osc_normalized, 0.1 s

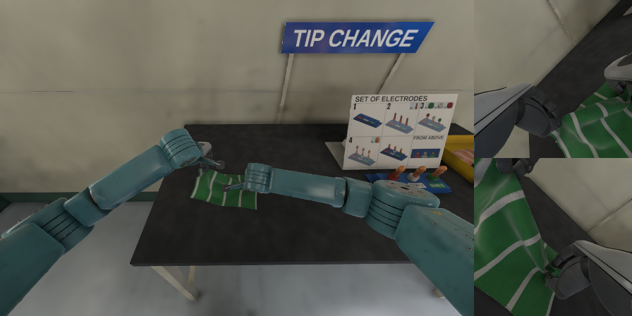R 543 -49 11, 1 0 -100, 100 -9 1, 0, tips 16 43 119, 21 55 121, 4 60 121. L 561 102 112, 9 0 -100, -100 4 -9, 0, tips 15 -41 123, 21 -55 125, 4 -55 124. Base. Head 0 43. Camera 156 0 536, 73 0 -68, 0 -100 0

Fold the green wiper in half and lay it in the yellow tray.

[0.000, 0.000, 0.000, 0.000, 0.000, 0.000, 1.00, -0.004, -0.041, 0.028, 0.000, 0.020, 0.012, -0.001, 0.001, 0.007, 0.000, 0.000, 0.000, 0.000, 0.000, 0.000, 0.99, 0.000, 0.000, 0.000, 0.000, 0.000, 0.000, 0.000, 0.000, 0.000, 0.000, 0.000, 0.000, 0.000, 0.000]
